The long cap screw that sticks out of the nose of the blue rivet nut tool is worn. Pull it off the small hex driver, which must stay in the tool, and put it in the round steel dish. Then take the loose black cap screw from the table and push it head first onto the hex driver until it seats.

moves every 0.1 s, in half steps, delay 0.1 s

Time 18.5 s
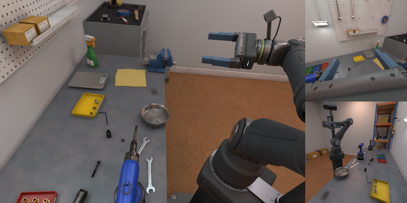C541 R549551375407513535532478592110

hold
R498508498502498498500
R494520495505496494460
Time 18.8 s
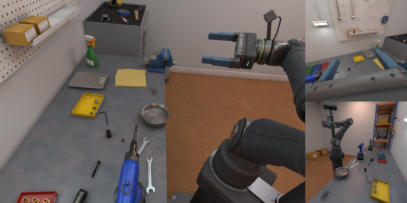C541 R549551375407513535532478592110

R491544493509490489460
R483568488516484486460
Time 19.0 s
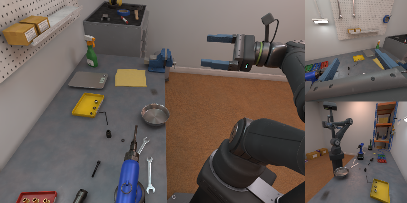C541 R548554375407515533529475592110

R478590483520478484500
R474606477524470487500
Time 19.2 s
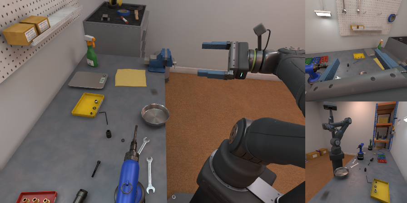C541 R546562373406518528521467592104

R475608475525464491460
R475596475524462499470
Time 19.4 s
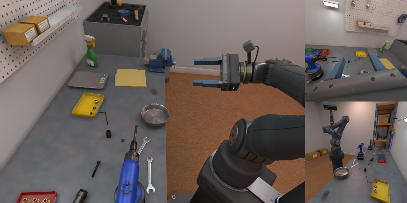C541 R543574371404520518508458590061

R469586474524460501500
R463576472522458500500
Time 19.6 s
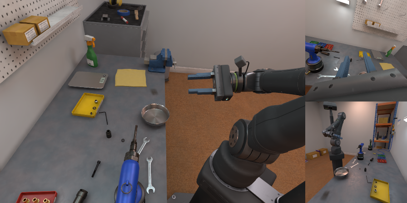C541 R540584368402518506496450587041

R454570465525456495500
R446562460530454487500
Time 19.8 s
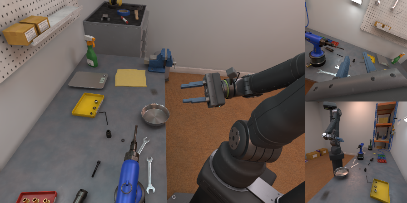C541 R536592365402518492483443581041

R440556457532452480500
R436544457535454474500
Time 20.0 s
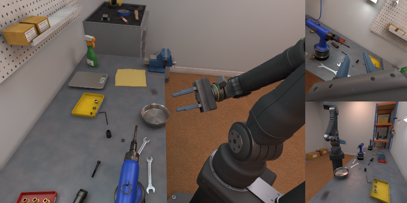C541 R530599360406526478466436569041

R436534457537452472500
R437524455539450472500
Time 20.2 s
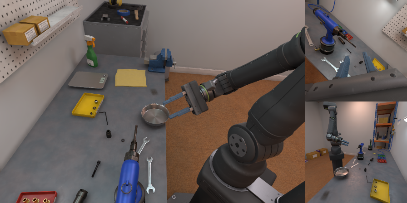C541 R523603355414538466449432553041

R442516457539454474500
R452506462536460480500
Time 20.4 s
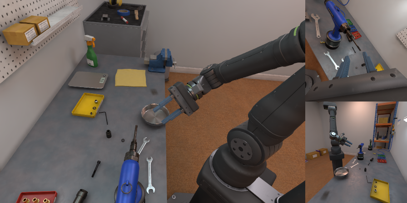C541 R516606350426552457434432532041

R461500473530470487500
R474494483521480492500
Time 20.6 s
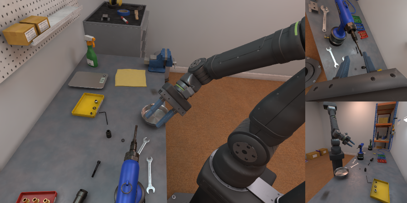C541 R511607346436562455426434514041

R485494490513490495500
hold
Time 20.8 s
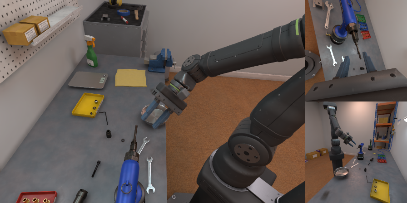C541 R509607345441567455424436505041

hold
hold
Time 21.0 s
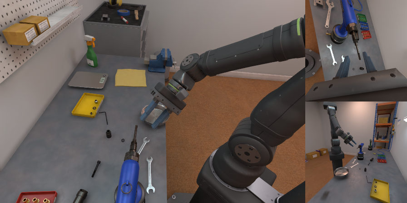C541 R509606345441568456423436504041

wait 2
R494504497500500500487
R487510494
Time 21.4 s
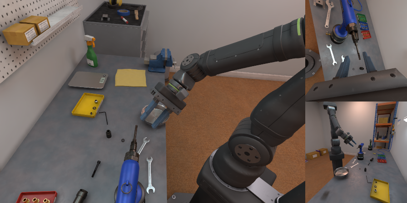C541 R509606345441568456423436504041

R479518490
R474524485
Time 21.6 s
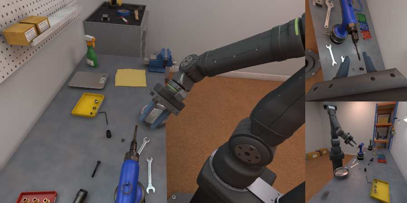C541 R507607344441568456423436504041

R470528484
R472528485
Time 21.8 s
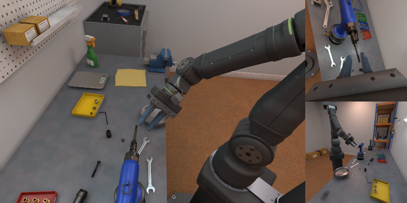C541 R505610342441568456423436504028

R477524485
R481520488
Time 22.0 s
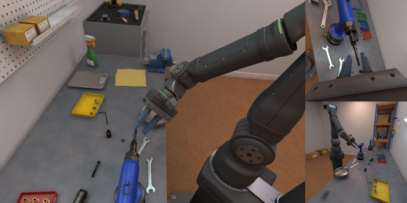C541 R501613341441568456423436504028

R489512493
R492506495
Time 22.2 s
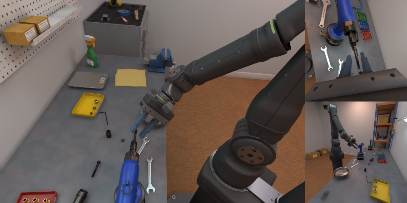C541 R499615339441568456423436504028

hold
hold
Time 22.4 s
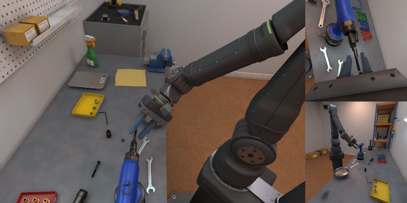C541 R499616339441568456423436504028

hold
hold
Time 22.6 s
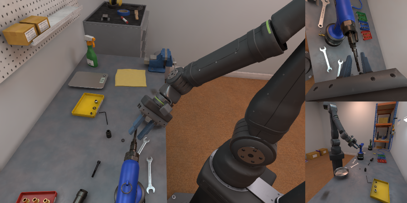C541 R498616339441568456423436504028

R502500500500500498472
hold
hold
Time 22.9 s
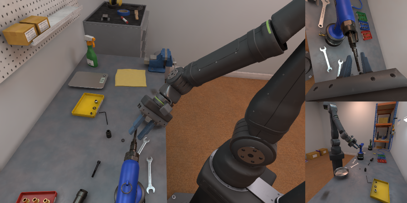C541 R499616339441568456423436504028

hold
hold
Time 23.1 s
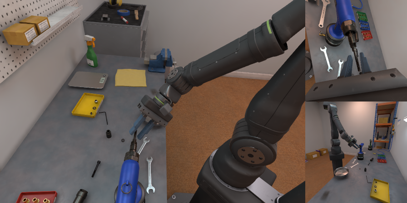C541 R499616339442568456423436504013

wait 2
R500500502
R500500504
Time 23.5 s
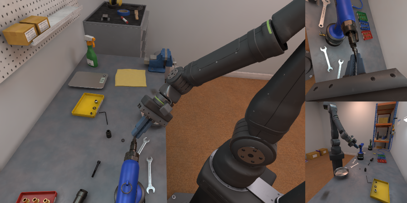C541 R499616339442568456423436504006

R499500508
R499500512
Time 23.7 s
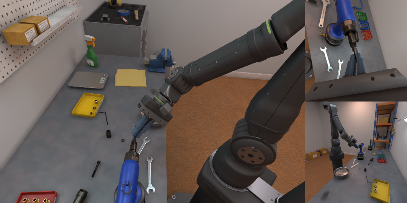C541 R499616339442568456423436504006

R498500518
R500500522
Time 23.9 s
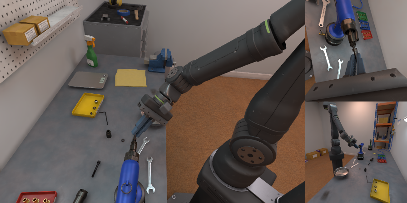C541 R499616340442568456423436504006

R500500520
R498500516
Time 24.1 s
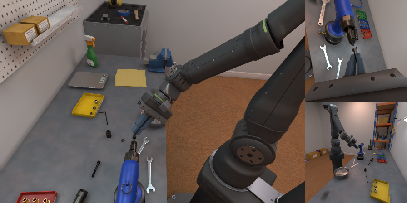C541 R499616343442568456423436504006

R499500510
hold
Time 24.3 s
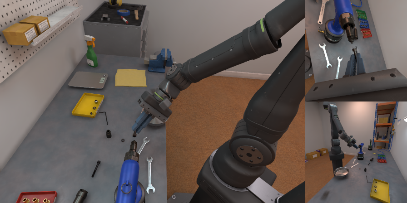C541 R498616345442568456423436504006

R500500500
hold
R500500500502498500500
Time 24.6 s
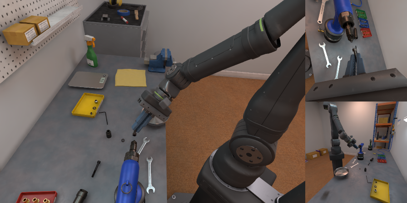C541 R498616345442568456423436504006

R504504504508494501500
R507510513518488500500
